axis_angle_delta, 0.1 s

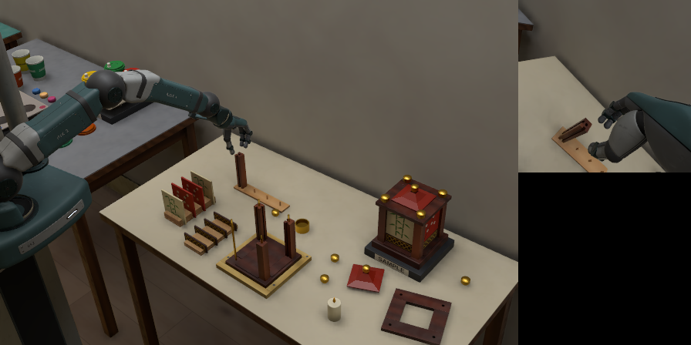R 221 723 187, 6 -3 -100, 15 99 -3, 37, tips 15 21 125, 24 73 126, 7 73 125. Base. Camera 1317 -664 1361, -48 65 -59, 83 55 -7

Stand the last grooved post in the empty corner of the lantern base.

position: -1.3 2.0 -1.2; rotation: 0.89 0.43 -0.15 2.0; thumb: 0.0 0.0 0.0; index: 0.0 0.0 0.0; middle: 0.0 -0.1 0.0
base: 0.0 0.0 0.0
